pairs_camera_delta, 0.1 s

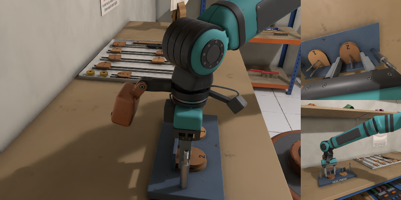R 71 106 568, -1 87 48, -16 48 -86, 56. Camera 1213, 1 -87 -48

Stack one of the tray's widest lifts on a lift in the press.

position x=+0 y=+3 z=+3 grip=-8
